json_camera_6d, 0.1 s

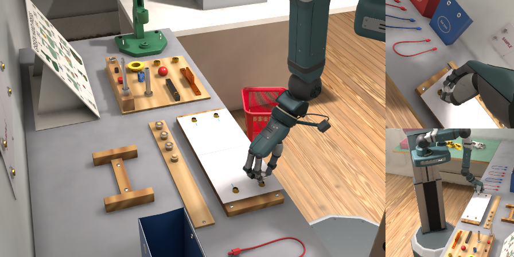R 171 110 1146, 0 81 59, -84 32 -43, 18, tips 15 28 124, 24 61 126, 6 62 125. Base. Camera 811, 0 -81 -59
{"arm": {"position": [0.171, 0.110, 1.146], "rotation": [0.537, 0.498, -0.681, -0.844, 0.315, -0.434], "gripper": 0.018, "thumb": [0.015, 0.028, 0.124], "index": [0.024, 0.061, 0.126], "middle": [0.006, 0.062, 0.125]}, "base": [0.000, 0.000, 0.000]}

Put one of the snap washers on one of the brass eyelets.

{"arm": {"position": [0.171, 0.121, 1.154], "rotation": [0.536, 0.498, -0.681, -0.844, 0.315, -0.434], "gripper": 0.003, "thumb": [0.017, 0.034, 0.123], "index": [0.023, 0.057, 0.125], "middle": [0.006, 0.059, 0.124]}, "base": [0.000, 0.000, 0.000]}
